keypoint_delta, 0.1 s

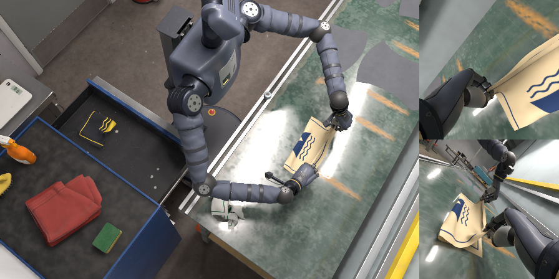R 395 1524 481, 41 86 30, 57 -50 66, 0, tips 12 53 119, 22 54 125, 3 59 127, -12 50 122, -28 52 109. L 536 1524 697, -18 94 28, -80 -31 51, 0, tips 18 -49 121, 21 -59 126, 5 -44 123, -13 -48 122, -28 -49 109. Base. Camera 1581, -1 92 38, 100 2 0

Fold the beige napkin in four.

R506518497504499496504499496t505507498i498490496m501491495r500500500l500500500 L512519492493495505492497505t499489495i499513495m500503499r500500500l500500500 B500500500
